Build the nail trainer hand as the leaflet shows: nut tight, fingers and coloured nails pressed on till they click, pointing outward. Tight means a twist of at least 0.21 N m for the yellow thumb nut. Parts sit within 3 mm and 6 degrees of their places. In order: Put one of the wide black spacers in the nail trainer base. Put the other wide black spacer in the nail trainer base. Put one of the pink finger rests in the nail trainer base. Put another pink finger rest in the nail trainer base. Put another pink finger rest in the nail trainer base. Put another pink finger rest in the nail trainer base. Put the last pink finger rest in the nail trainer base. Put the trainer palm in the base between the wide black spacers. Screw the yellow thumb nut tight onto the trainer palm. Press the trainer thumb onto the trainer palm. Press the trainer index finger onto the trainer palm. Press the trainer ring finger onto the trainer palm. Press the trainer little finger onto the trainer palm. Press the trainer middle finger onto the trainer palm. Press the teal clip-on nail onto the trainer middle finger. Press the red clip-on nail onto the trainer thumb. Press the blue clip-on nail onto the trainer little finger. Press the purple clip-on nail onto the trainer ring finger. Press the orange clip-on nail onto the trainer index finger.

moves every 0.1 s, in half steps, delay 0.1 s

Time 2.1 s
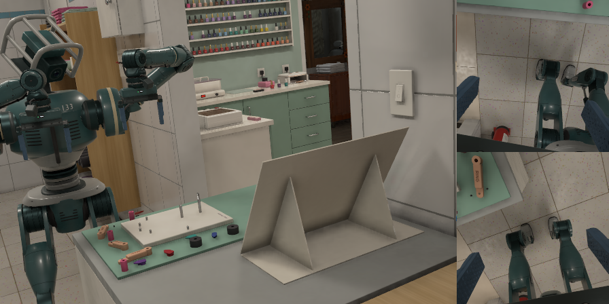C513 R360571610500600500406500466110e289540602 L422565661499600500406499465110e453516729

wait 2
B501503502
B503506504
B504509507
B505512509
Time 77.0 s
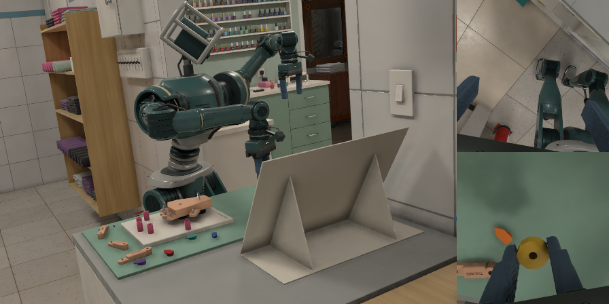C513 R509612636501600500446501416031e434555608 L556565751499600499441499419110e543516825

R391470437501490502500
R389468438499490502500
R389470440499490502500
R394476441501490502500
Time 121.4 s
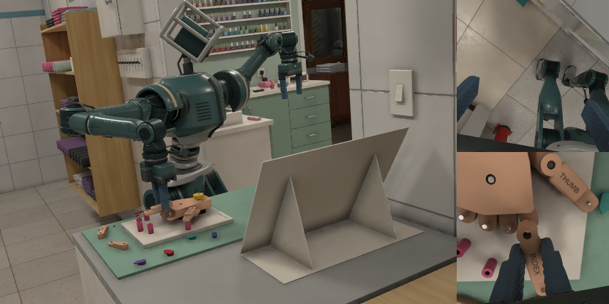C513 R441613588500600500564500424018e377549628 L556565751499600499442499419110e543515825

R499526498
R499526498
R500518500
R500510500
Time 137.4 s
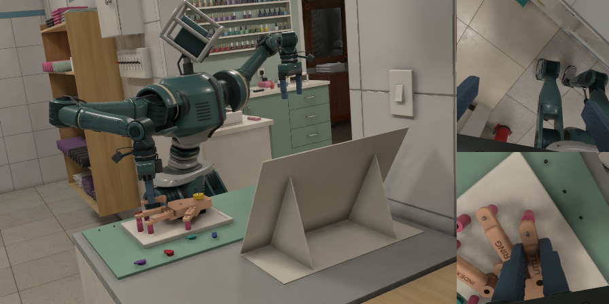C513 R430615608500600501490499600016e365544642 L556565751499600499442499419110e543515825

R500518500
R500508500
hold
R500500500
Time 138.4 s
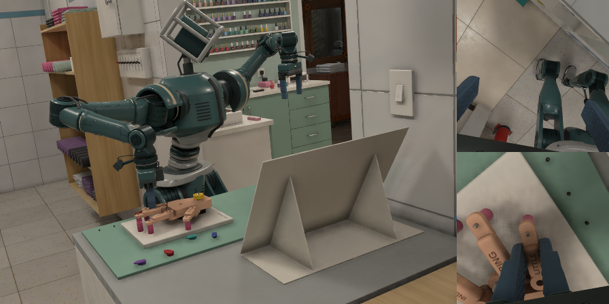C513 R430620608501600501490500600016e365544642 L556565751499600499441499419110e543515825

R500528500
R500532500
R500534500
R500532500
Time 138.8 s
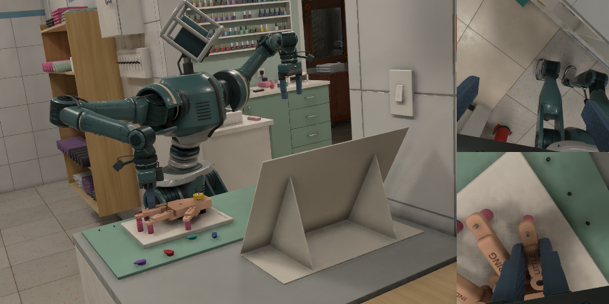C513 R430620608501600500490500600016e366544641 L556565752499600499442499419110e543515825

R500524500
R500514500
R500504500
R502496499
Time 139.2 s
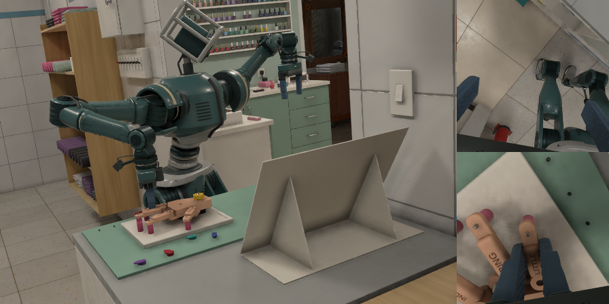C513 R430620608501600500490500600016e366544642 L556565751499600499442499419110e543516825

R502494499
hold
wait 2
R500494500502500499510
R500494500502500499504
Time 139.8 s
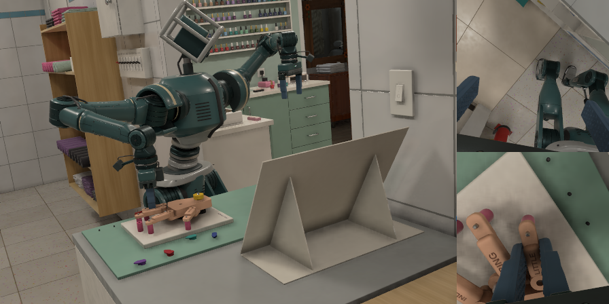C513 R430620608500600500490500600016e366544642 L556565751499600500442499419110e543515825

R501496502
hold
R500494500
R500478500
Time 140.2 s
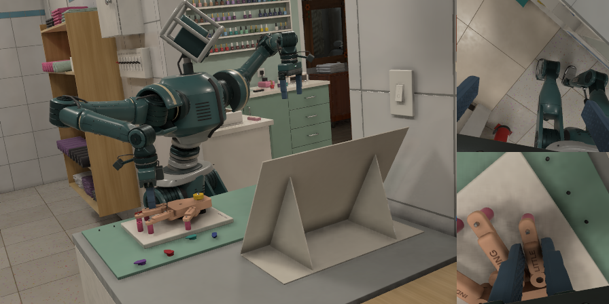C513 R430619608501600501490499600020e366544642 L556565751499600499442499419110e543515825

R513462496500512500500
R539450491500536500500e517522472
R568456485500562500500
R590474479498582501500
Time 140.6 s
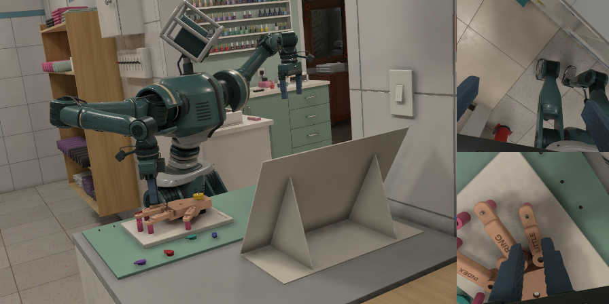C513 R436610606501600501509499600020e369547636 L556565751499600499442499419110e543515825

R599490476500592500500
R602496477500594500500
R602498477500594500500
R604500477498594501500
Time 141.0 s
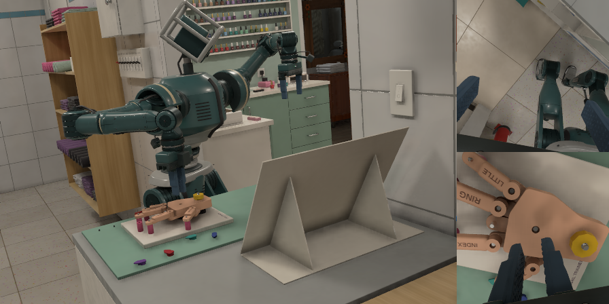C513 R454607602501600501563499578020e382553624 L556565751499600500442499419110e543515825

R604504477498596499500
R601508476498596499500e599530460
R601512476500594500517e599522468
R602516477500594500500e601522476
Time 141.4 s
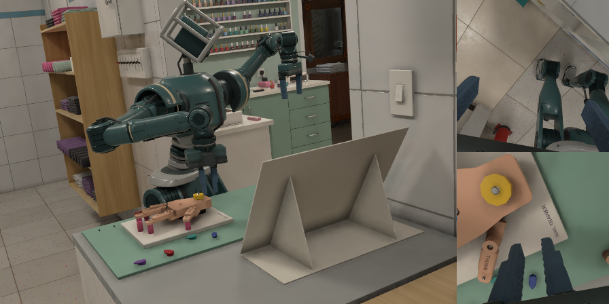C513 R480609597500600500600500509020e409563611 L556565751500600499442499419110e543515825

R602522477500594500500
R602526477499596498500
R597528477498592499500
R592532478498586501500
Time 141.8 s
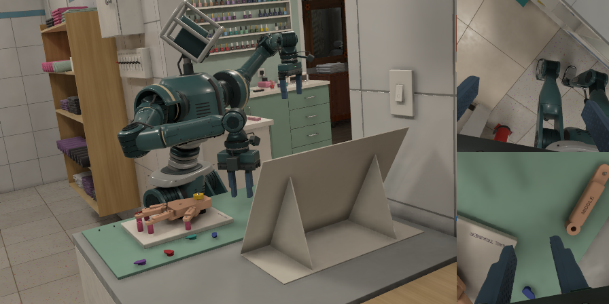C513 R502613592500600501581500442037e432568609 L556565751499600500441499419110e543516825

R576532483500570500500
R549526488499546498500
R525518493498526499500
hold
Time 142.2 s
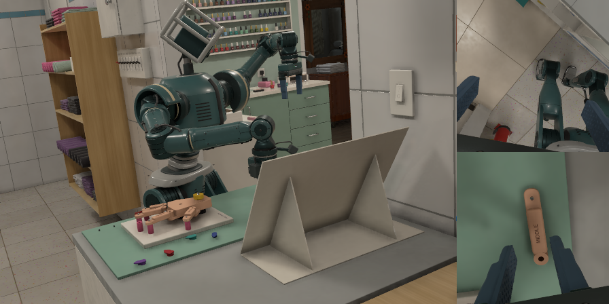C513 R516619589500600501548501412037e445570611 L556565751499600500442499419110e543516825

hold
hold
hold
hold
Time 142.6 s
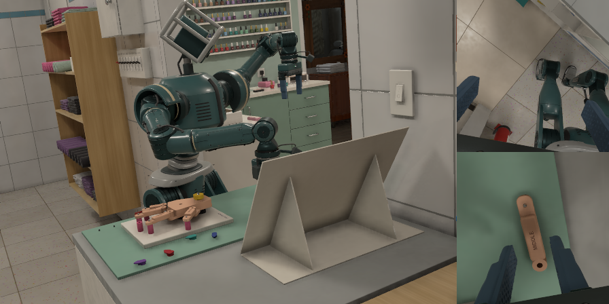C513 R516620589500600500546500411037e445570611 L556565751499600499442499419110e543516825

R499500498
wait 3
R500510500
R500522500
R501532502
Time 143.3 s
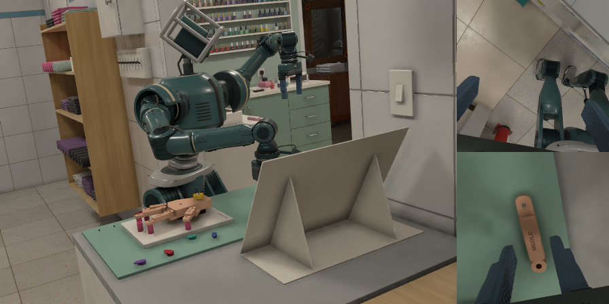C513 R516622589500600500546500411037e445571611 L556565751499600499442499419110e543516825

R501538502
R500534500
R500524500
R500512500
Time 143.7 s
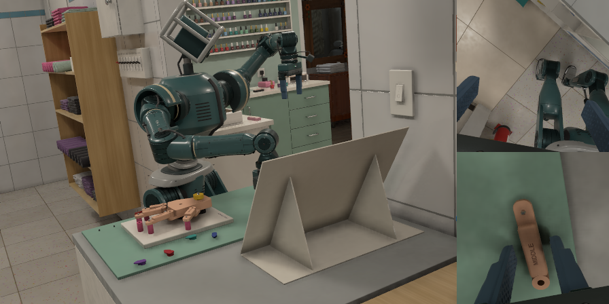C513 R517629589500600500546500411037e445574612 L556565751499600499442499419110e543516825

hold
hold
R500500500500500500463
hold
hold
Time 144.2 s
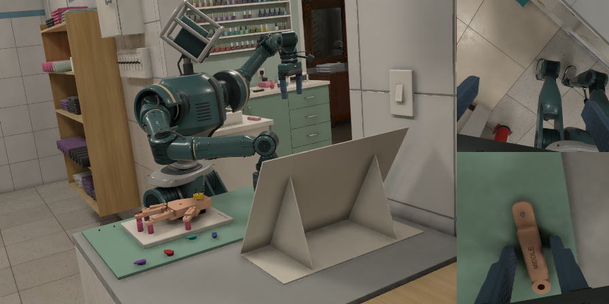C513 R516630589500600500546500411030e445574612 L556565751499600499442499419110e543516825

hold
hold
hold
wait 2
R500484500
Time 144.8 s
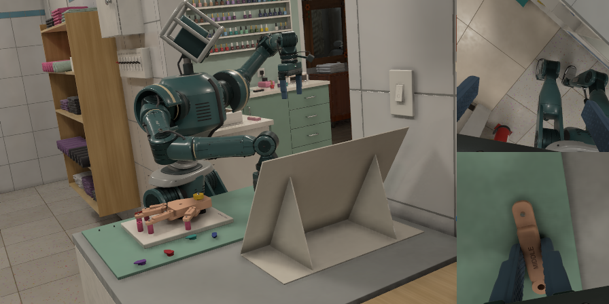C513 R516630589500600500546500411018e445574612 L556565751499600499442499419110e543516825

R494468500500494500500
R473452499500470500500
R446446501500444500500
R428456504502424499500
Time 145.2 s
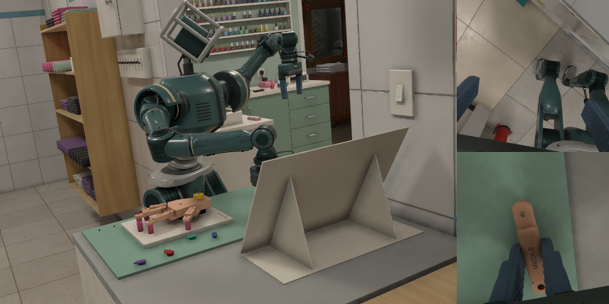C513 R513622589500600499559499420018e438570610 L556565751499600499442499419110e543516825

R418470503502412501500
R414476504501406502500
R412478504500406500500
R412480504500406500500
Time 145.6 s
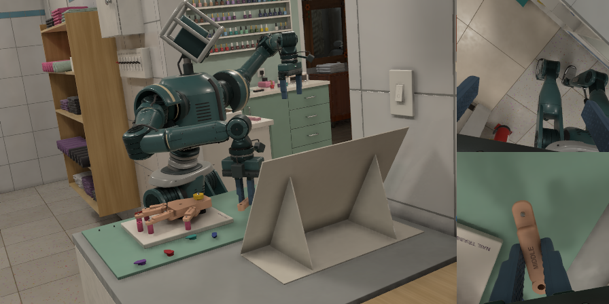C513 R495615589500600499596500474018e419566609 L556565751499600499442499419110e543516825

R414482504501406502500
R413484502501404502500
R413488502502404501500
R414494504502406501500
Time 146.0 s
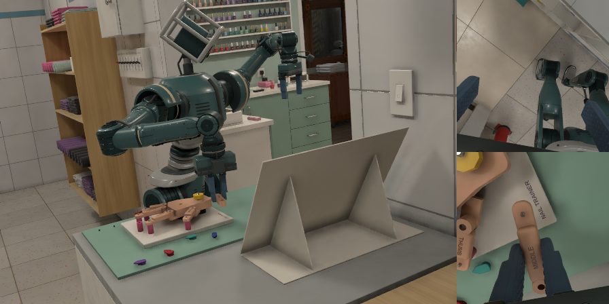C513 R475611590500600499590500543018e401562613 L556565751499600499442499419110e543516825

R414498504501406502500
R413498502500404500500
R411496502500404500500
R412494504500406500500
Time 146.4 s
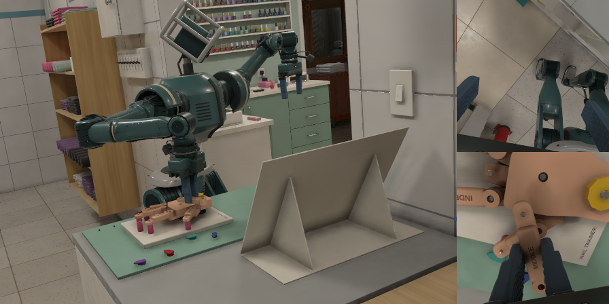C513 R456610590500600500540500592018e385555622 L556565751499600499442499419110e543516825

R414496504501406502500
R420500502502410501500
R428506502502420501500e456478544
R447512503500440500500e468488534
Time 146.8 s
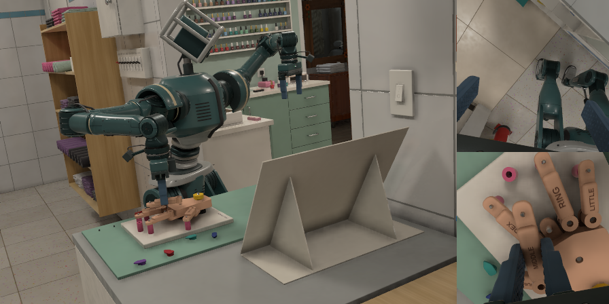C513 R438610591500600500473500596018e373548632 L556565751499600499442499419110e543515825

R467514501500462500500e483494519
R484510501501482502500
hold
hold
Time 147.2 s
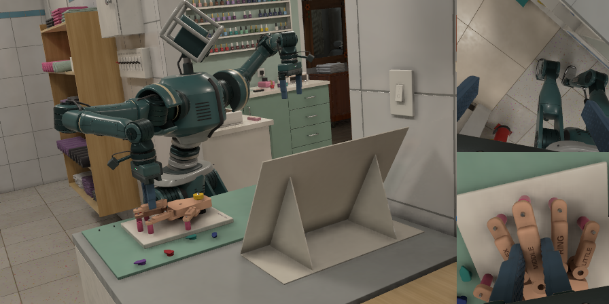C513 R432612591500600500451500587018e371548634 L556565751499600499442499419110e543515825

R500500500500500500500
hold
R500502500
R502512499
R501524498501498498500
R501526498
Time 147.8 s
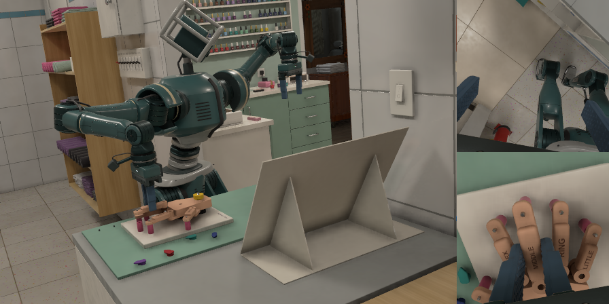C513 R432615591500600501450500587018e371548634 L556565751499600499442499419110e543515825

R500520500
R501510502
R500504500
hold
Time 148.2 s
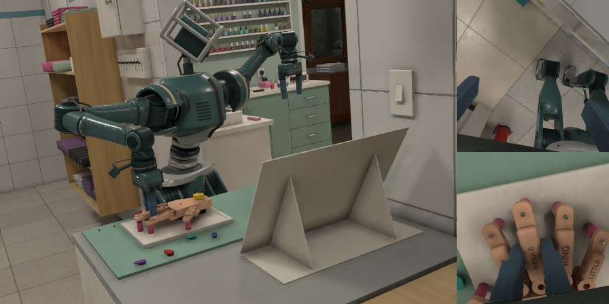C513 R432618591501600501450500586018e371548634 L556565751499600499442499419110e543515825

R500500500
R500502500
R500508500
R500514500
R500518500
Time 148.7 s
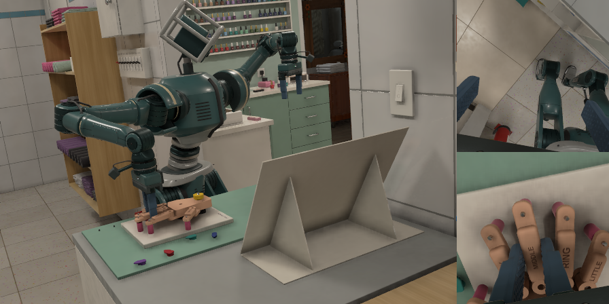C513 R432619591501600501450500586018e372548633 L556565751499600499442499419110e543515825

R500520500
R500528500
R500534500
R499536498
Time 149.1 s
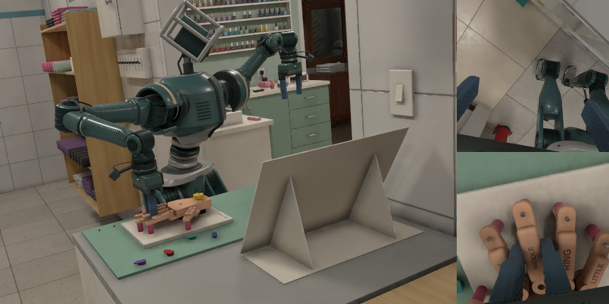C513 R432620591501600500450500586018e372548633 L556565751499600499441499419110e543515825

R499534498
R499526498
R498516501
R500506500
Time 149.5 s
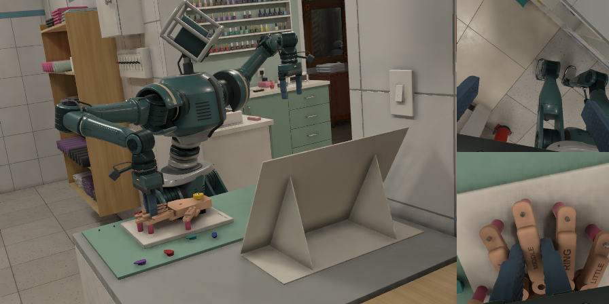C513 R432620591501600500450500586018e372548633 L556565751499600499442499419110e543515825

R500498500
R500496500
hold
hold
R499496498502500501510
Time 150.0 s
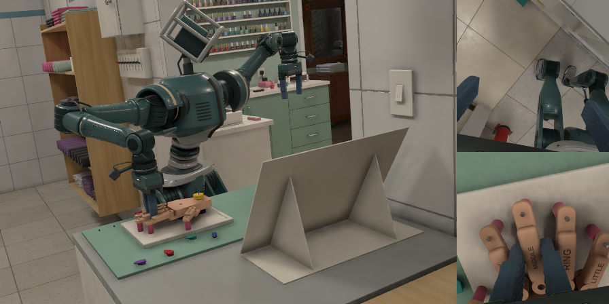C513 R432619591501600500450500587018e371547634 L556565751499600500442499419110e543515825

R500496500502500501504
R500490500500500500500
R500476500
R516466489500502500500
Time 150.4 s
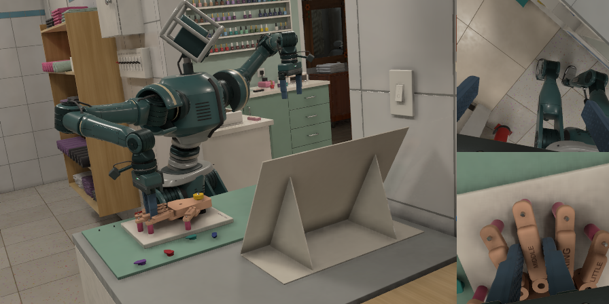C513 R432618591501600501450500587022e371547634 L556565751499600499442499419110e543515825

R541464470500504500500
R565476450500508500500
R582492437500512500500
R590508435500512500500
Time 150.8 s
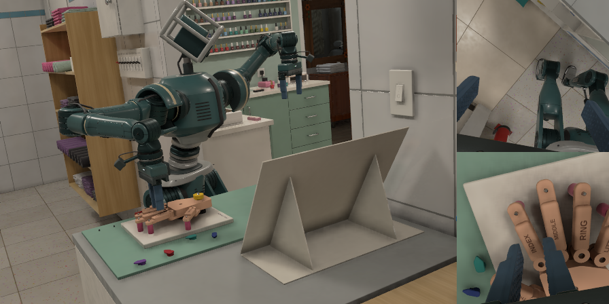C513 R440612585501600501453500588022e377551627 L556565751499600499442499419110e543515825

R586516438499512502500
R569520449498508501500
R543522469498506501500
R520518484
